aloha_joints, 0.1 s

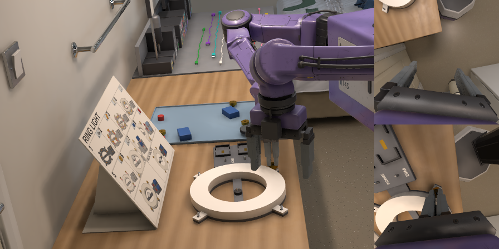R joints 94 48 71 136 -73 -91 50, 324 -117 43, 0 0 -100, -91 41 0, 9. L joints 152 57 40 102 84 111 -139, 472 328 281, 0 0 -100, -72 69 0, 94. Torso joints 651. Base. Camera 855 1316 868, -19 -89 -41, -96 26 -12
[2.657, 0.989, 0.694, 1.775, 1.469, 1.929, -2.422, 1.00, 1.648, 0.831, 1.233, 2.365, -1.266, -1.591, 0.865, 0.09, 0.651, 0.000, 0.000, 0.000]

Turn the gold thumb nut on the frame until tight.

[2.656, 0.989, 0.694, 1.775, 1.469, 1.929, -2.421, 1.00, 1.597, 0.841, 1.280, 2.363, -1.263, -1.632, 0.307, 0.10, 0.651, 0.000, 0.000, 0.000]
